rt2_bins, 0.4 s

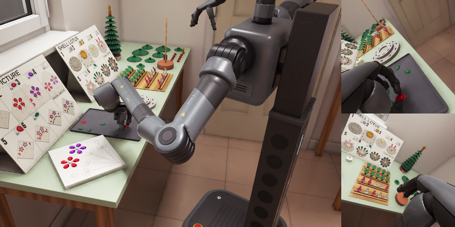R 418 -299 1096, 0 1 -100, 100 0 0, 96, tips 17 -13 122, 29 106 123, 6 107 125, -18 107 121. L 448 262 793, -7 -4 -100, -43 90 -1, 4, tips 17 -31 108, 25 -58 109, 6 -44 65, -13 -42 58. Camera -251 1021 1455, 46 -73 -50, -83 -55 3

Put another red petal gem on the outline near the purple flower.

0 128 128 128 128 128 128 0 128 128 128 128 128 128 128 128 128 128 128 128 141 174 129 128 127 75 255 128 128 128 128 128 128 128 128 128 128 128 128
